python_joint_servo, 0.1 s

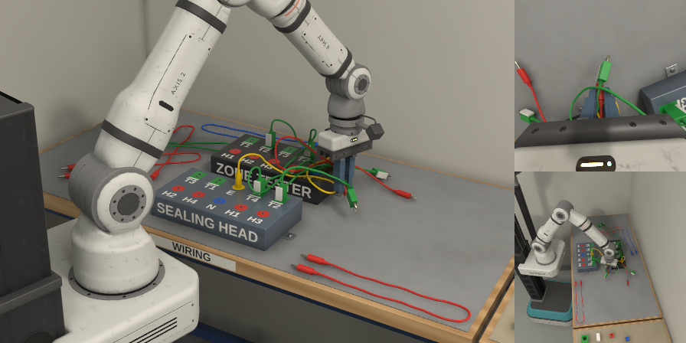R joints 9 29 107 -3 45 -90, 562 -92 62, -2 -4 -100, -99 12 1, 12. Torso joints 481. Base. Camera -632 -1001 805, 65 63 -43, 70 -71 2
arm.servo_j([0.164, 0.505, 1.862, -0.054, 0.787, -1.579])
arm.gripper.move(0.012)
torso.move(0.481)
base.move(0.000, 0.000, 0.000)

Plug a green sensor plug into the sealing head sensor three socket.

arm.servo_j([0.205, 0.488, 1.846, 0.093, 0.829, -1.722])
arm.gripper.move(0.000)
